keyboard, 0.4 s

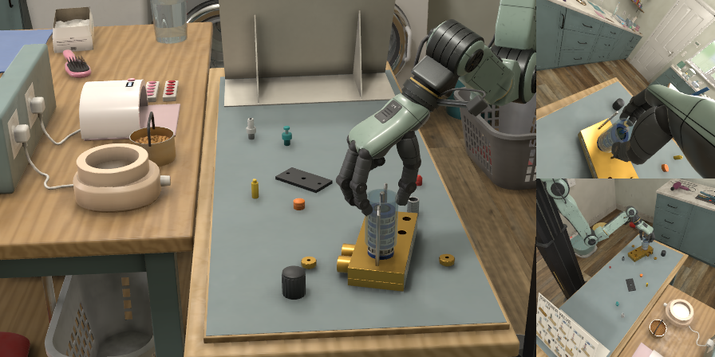R 157 660 1261, -1 100 0, -95 -1 -31, 45, tips 20 21 148, 31 85 150, 8 85 150, -14 52 67. Base. Camera 808, -1 44 90, 100 3 0

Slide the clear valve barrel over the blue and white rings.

> f10 x14
